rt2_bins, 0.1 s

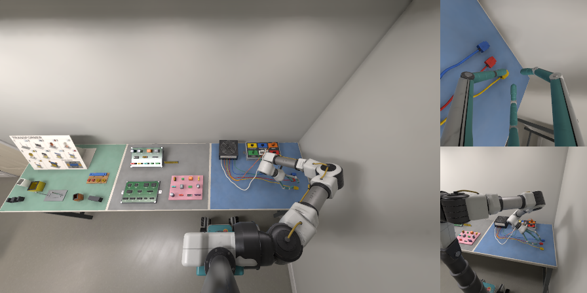R 374 -526 86, -16 -81 -57, -89 -13 44, 38, tips 0 -25 199, 22 12 200, -22 13 199. Base. Camera 41 -11 1200, 49 0 -87, -1 -100 -1

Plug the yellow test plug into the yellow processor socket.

0 127 128 126 127 128 127 199 128 128 128 128 128 128 128 128 128 128 128 128
